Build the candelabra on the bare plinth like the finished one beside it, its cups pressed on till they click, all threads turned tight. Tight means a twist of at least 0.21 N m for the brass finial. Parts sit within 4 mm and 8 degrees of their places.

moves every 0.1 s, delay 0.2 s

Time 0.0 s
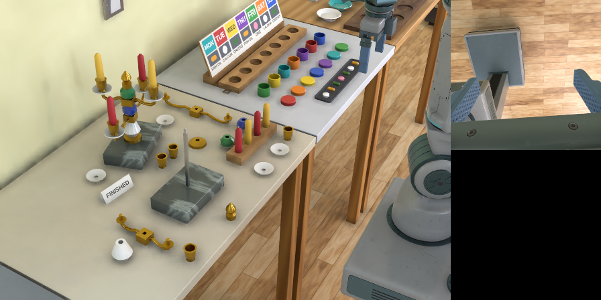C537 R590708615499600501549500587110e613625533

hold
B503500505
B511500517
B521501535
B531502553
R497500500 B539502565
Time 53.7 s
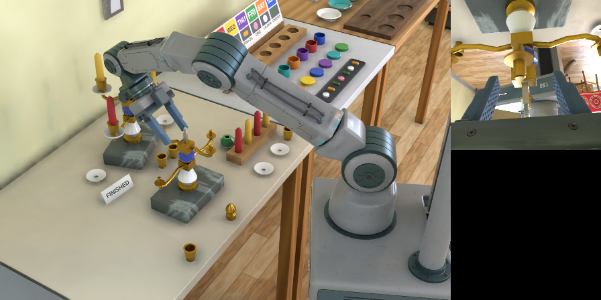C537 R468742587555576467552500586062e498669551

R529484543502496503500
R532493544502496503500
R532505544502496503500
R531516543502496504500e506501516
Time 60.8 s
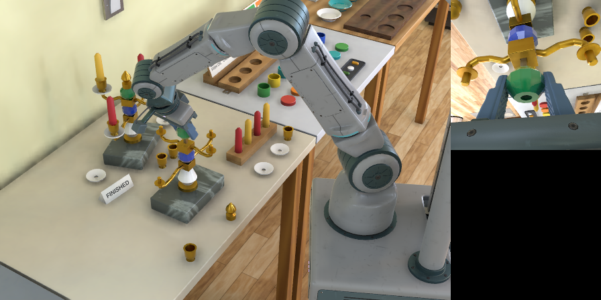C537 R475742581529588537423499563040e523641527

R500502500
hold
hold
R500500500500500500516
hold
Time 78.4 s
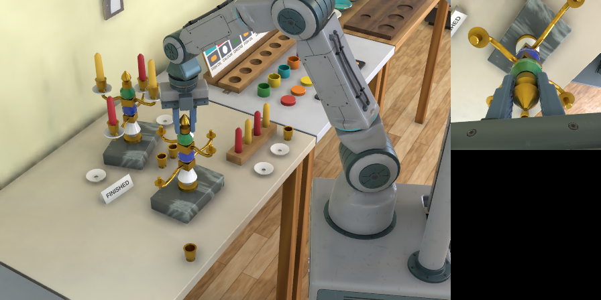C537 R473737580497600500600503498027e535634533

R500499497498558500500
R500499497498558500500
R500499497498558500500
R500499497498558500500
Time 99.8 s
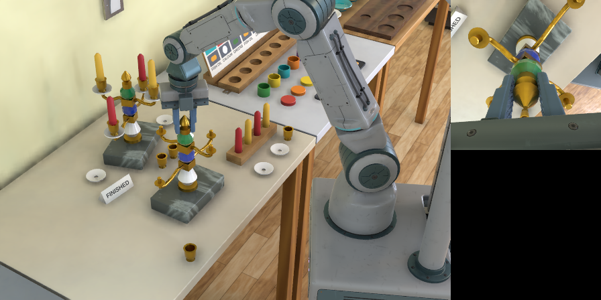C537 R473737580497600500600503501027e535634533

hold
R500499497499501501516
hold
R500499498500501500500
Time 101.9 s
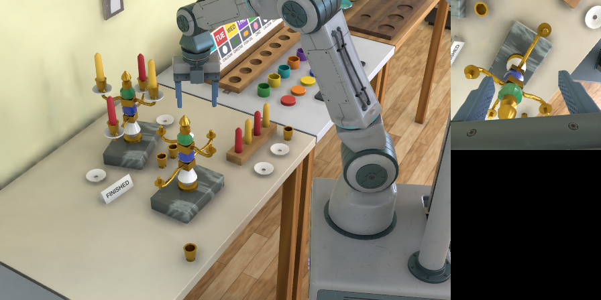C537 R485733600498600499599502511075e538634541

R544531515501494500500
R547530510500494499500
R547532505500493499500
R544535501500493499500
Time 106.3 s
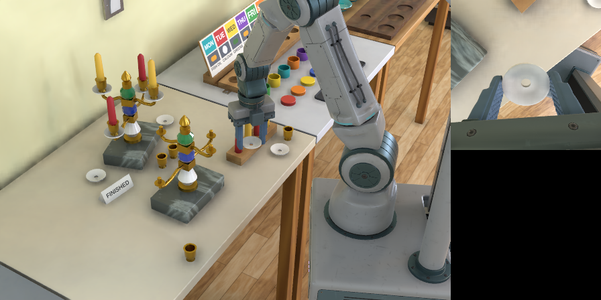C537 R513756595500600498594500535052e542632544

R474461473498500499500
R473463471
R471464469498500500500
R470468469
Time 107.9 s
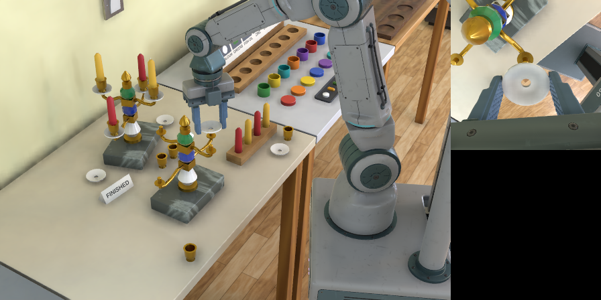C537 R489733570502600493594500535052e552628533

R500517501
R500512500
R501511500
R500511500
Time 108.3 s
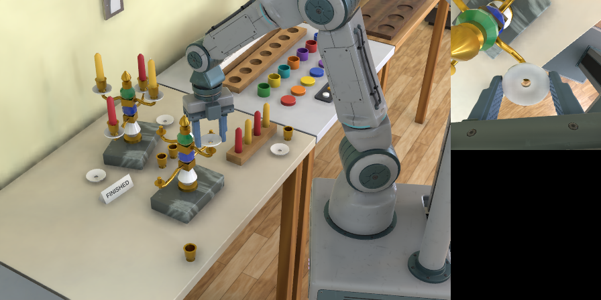C537 R489740570502600494594500535052e547629534

R500511500
R500507500
hold
hold
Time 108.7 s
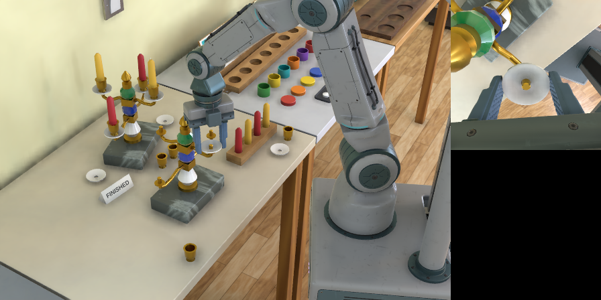C537 R489744570502600494594500535052e544630534

R500500500500499500516
hold
hold
hold
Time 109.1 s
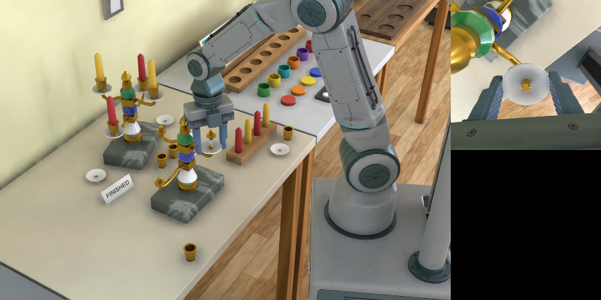C537 R489744570502600494593500536068e544630534

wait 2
R501492500
R502483502500500500506
R510476510500499501500
R519476520501498501500
R528486532501497501500
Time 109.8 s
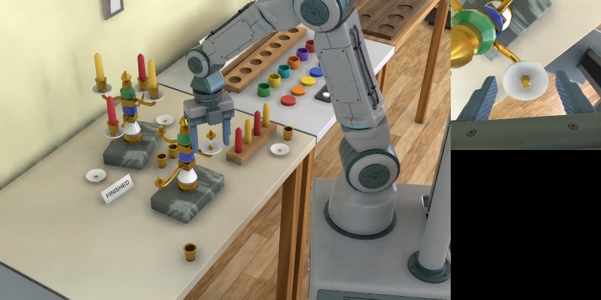C537 R490740571502600494593500536074e549629534

R533500539501497500500
R534513541501496500500
R533521541502496500500
R531526540502496501500
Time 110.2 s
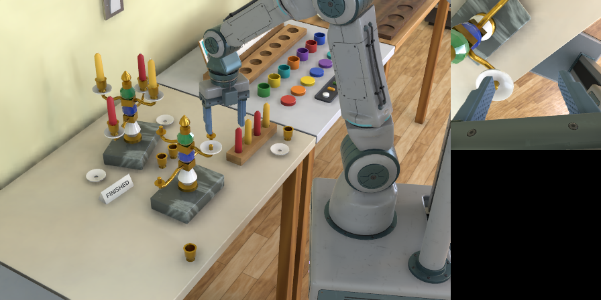C537 R501736584501600495592501539074e554628537

R530529539502496501500
R529532537502496500500
R528533536502496500500
R527535536502496501500
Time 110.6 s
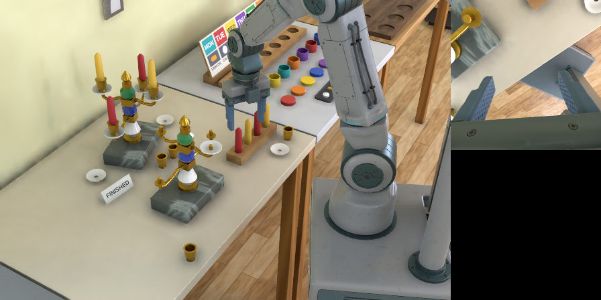C537 R516749602500600498589501545074e546631545

R526536536502496501500
R526537534
R525537533501498500500
R525537532
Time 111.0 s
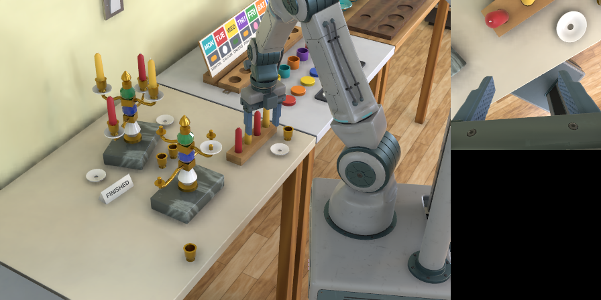C537 R527764617500600500587500550074e538638560

R524536529
R518528522
R512519514
R505508506
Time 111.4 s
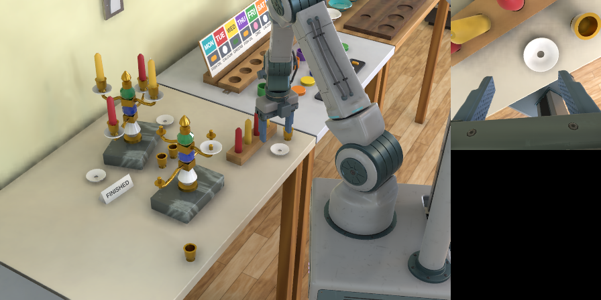C537 R536778629500600500586500551074e537647577

R502503502
hold
hold
R500510501e496506505
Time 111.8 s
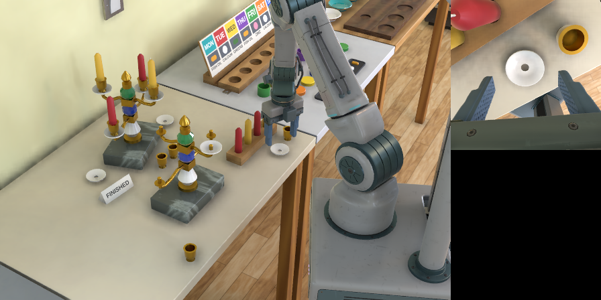C537 R538780630500600500586500551074e537649580

R500520501e494512512
R500525501
R499521501
R500515500
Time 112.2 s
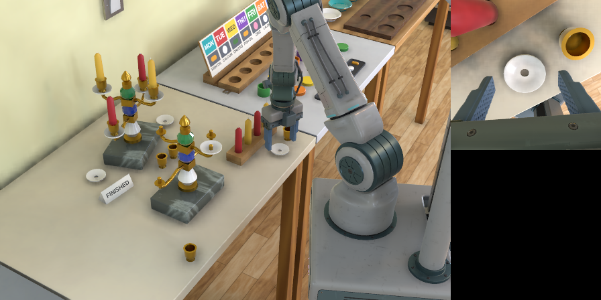C537 R538788631500600500586500551074e536653584

R500509500
R500504500
hold
hold
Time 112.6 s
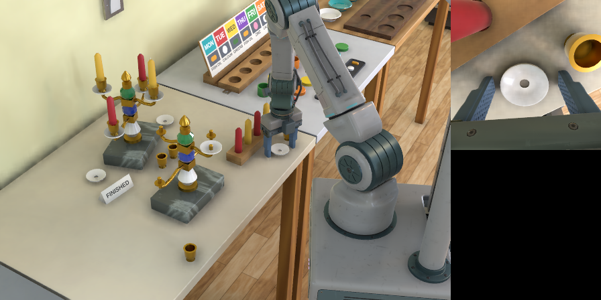C537 R538791631500600501586500550074e535655587

R500501499500500500474
hold
hold
hold
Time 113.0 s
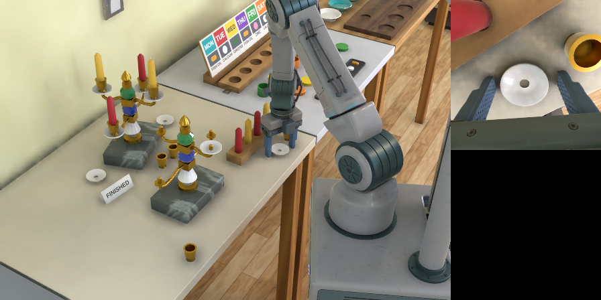C537 R538791631500600501586500550052e536655587

hold
R499501500500499500495
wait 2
R500492500
R499482499
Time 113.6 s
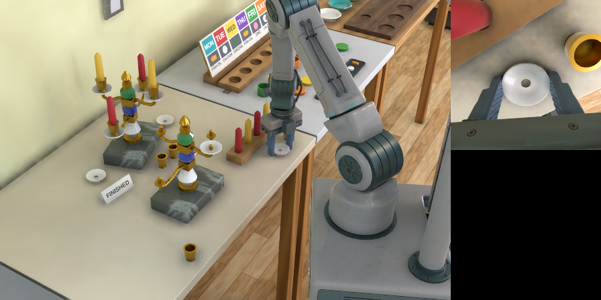C537 R538791631500600501586500551052e536655587

R495465494500499500500
R490454489500498500500
R482448485499494499500
R477450482498491499500
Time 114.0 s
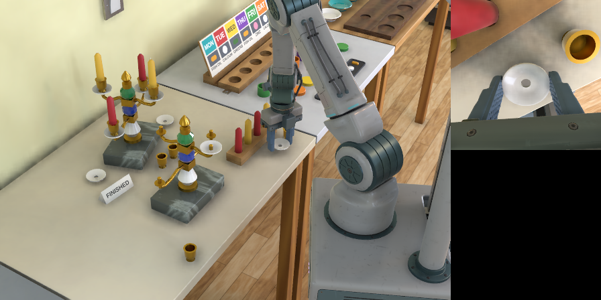C537 R536781629500600501585500552052e537648577

R470454481498490498500
R464459480498489498500
R458465479498489498500
R454471478498489499500
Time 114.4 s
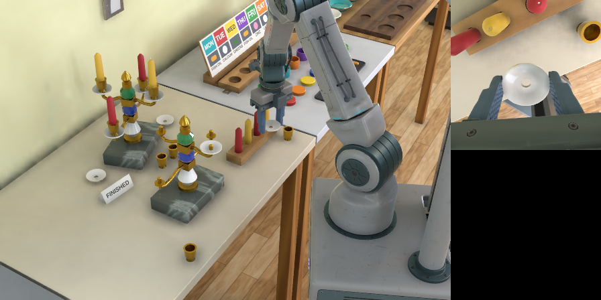C537 R526761622501600499579500562052e538638561

R452474478498489499500
R451476478498490499500
R452477479499493499500
R455478480499496499500
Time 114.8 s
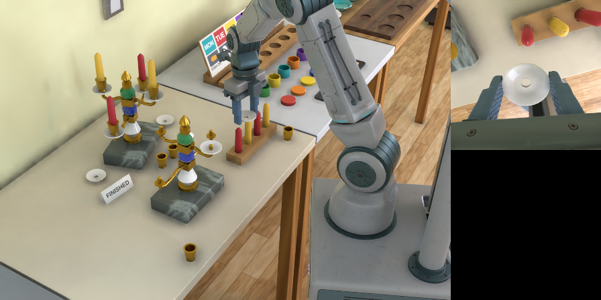C537 R507749613504600497568500574052e537636552

R465482485
R476487490
R489494495500500501500
R497498498
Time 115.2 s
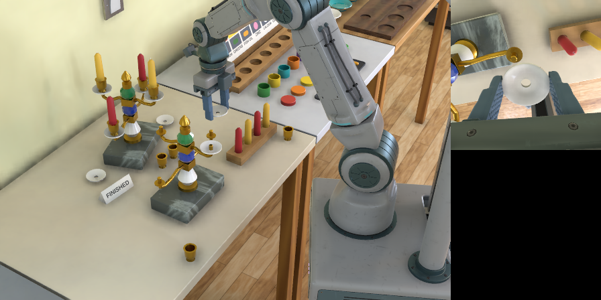C537 R490741605505600496564500577052e534637548

R500500500
hold
hold
hold
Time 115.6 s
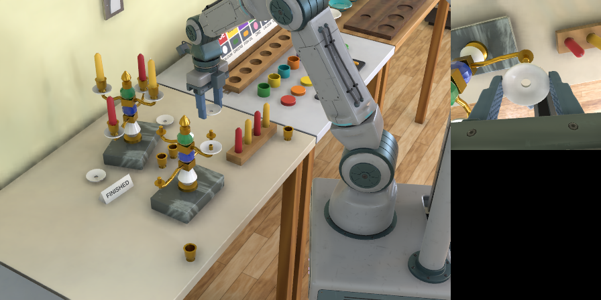C537 R488740605504600496564500577052e534636548

R500509500e493504499
R500519500
R500529500
R500532500
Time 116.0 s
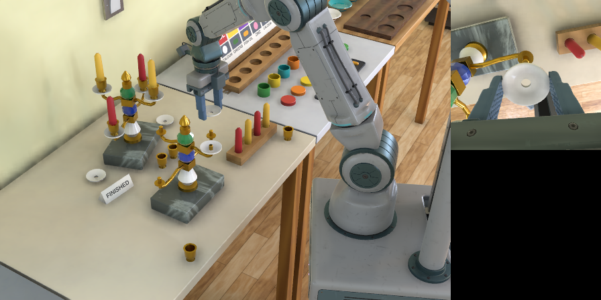C537 R488744605504600496564500577052e532638548

R500527500
R500519500
R500514500
R501512500
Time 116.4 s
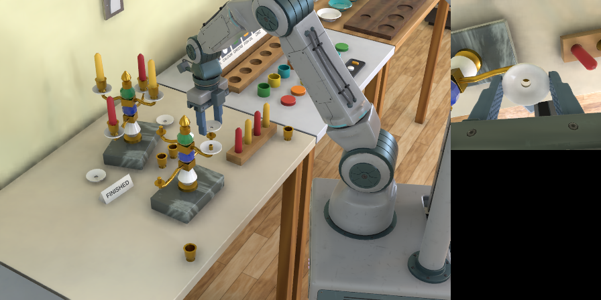C537 R488755605504600496564500577052e527641551

R500508500
hold
hold
R500500500500500500516
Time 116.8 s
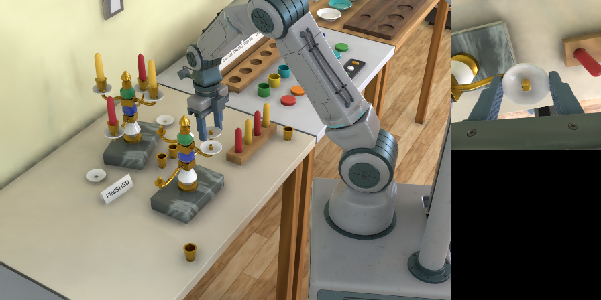C537 R488758605504600496564500577052e525643552

hold
hold
hold
hold
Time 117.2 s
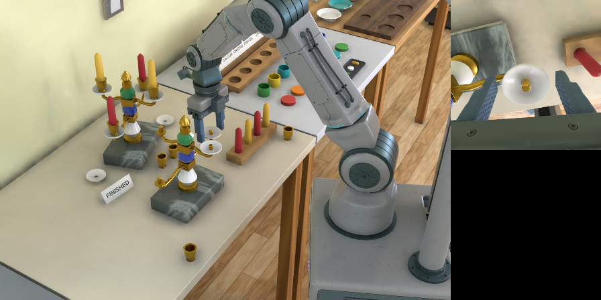C537 R488758605504600496564500577068e525643552

hold
R499493502
R497486506500498500506
R491484517501494501500
R485489530502489503500
R480496539503485504500
R478501542503482505500
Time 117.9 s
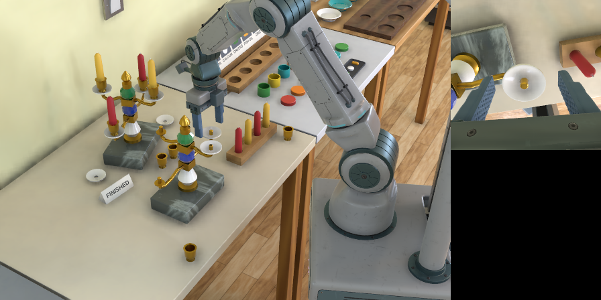C537 R486753609503600497559500581074e526643554

R478505541503481505500
R478508541502481506500
R478511541502481506500
R478514541502482506500
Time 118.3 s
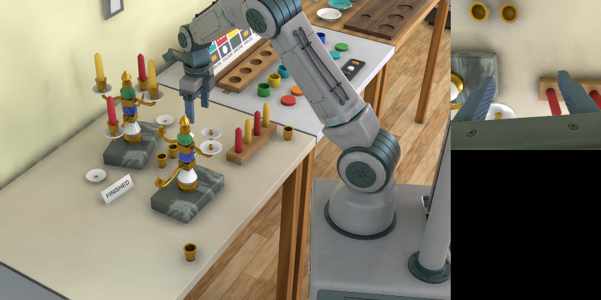C537 R477754626497600501537500593074e522650565

R478516539502482506500
R479518538501481506500
R480520537501481507500
R480522536500482507500
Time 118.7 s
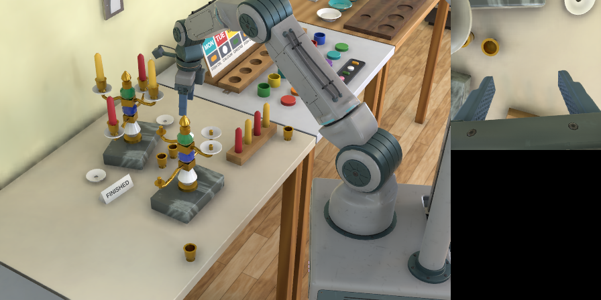C537 R467760644488599501508500600074e520662580

R479523534500482507500
R479524533500481506500
R479526531499482506500
R480526528499484505500
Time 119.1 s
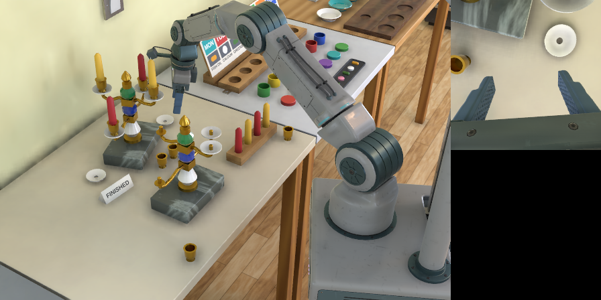C537 R459770658479598496482500598074e519679594

R484523521499489504500
R488516513500494503500
R494507506
R497502502
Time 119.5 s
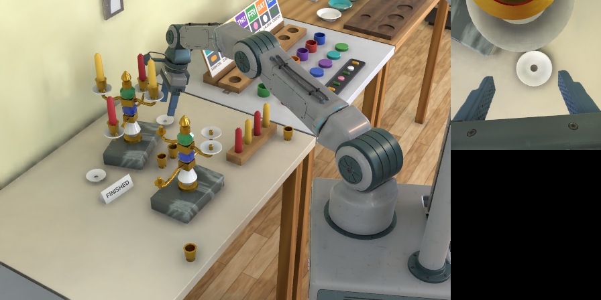C537 R453778667476597491466500594074e519703604

hold
hold
R499510500
R498520500
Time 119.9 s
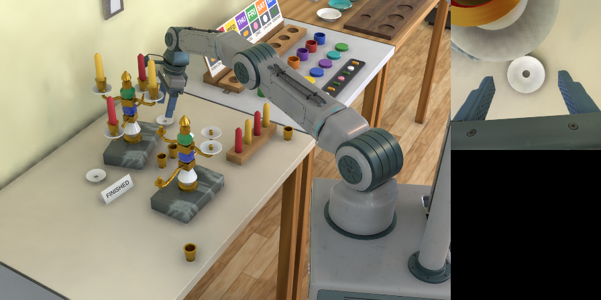C537 R452779668475596491465500594074e518705604

R498526500
R499522500
R500515499
R500508500
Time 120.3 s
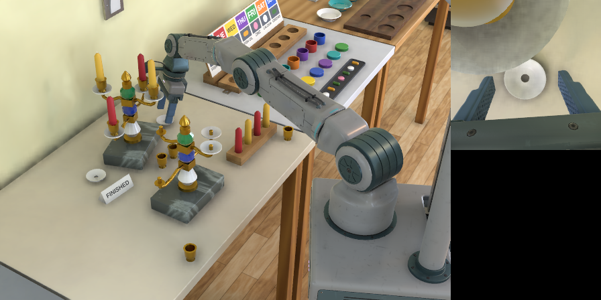C537 R451787668475596491465500594074e518711605

R500503500
R500501500
hold
R500501500500500500474
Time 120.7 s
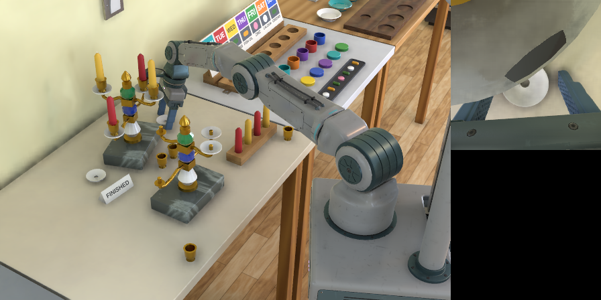C537 R451790668474596491465499594074e518713605

hold
hold
hold
hold
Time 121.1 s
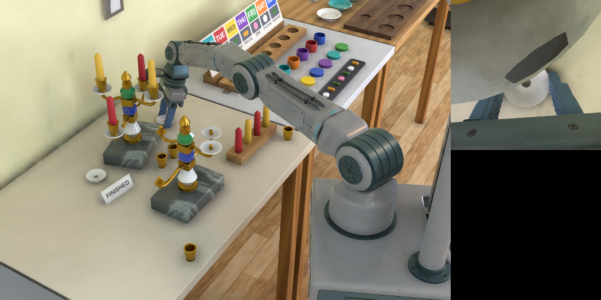C537 R451790668474596491465500594051e518713605

R500501500500500500497
hold
R500501500500500500497
R500501500500500500497
R500499500
R501493500
R504485499
R513481493
R524483486
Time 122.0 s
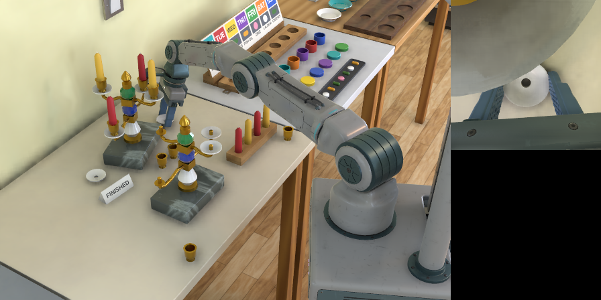C537 R452787667474596491465500594051e518709605

R531481479500497500500
R533477471500491500500e515438485
R531471463500486499500e516440481
R527468457500483499500e517444478
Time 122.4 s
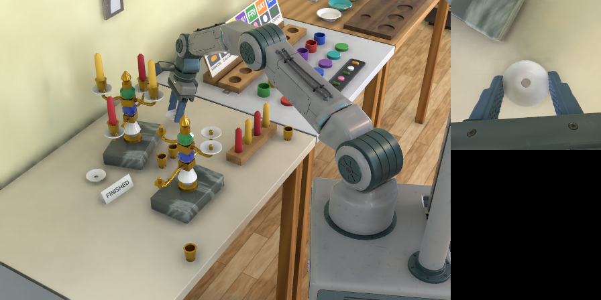C537 R463780660475596490461499592051e524685601

R522465456500481499500
R516463455499480500500
R511462455499480500500
R507462454499481499500
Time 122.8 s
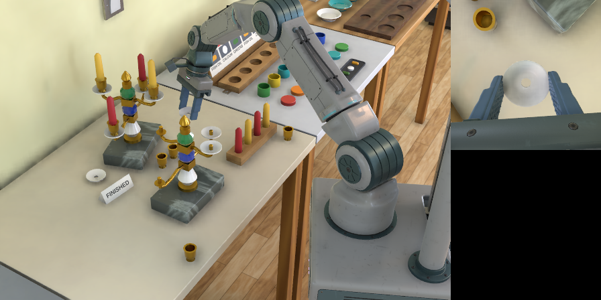C537 R472766643478596485439498579051e531663591

R503462454499481499500
R498461454499481499500
R495462455499480500500
R491463455499480500500
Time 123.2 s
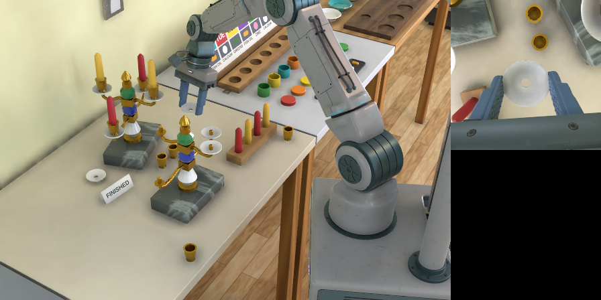C537 R474750624483596480420499560051e536650580

R487465455499481499500
R482467455500481499500
R478470456500482500500
R475473459499483500500
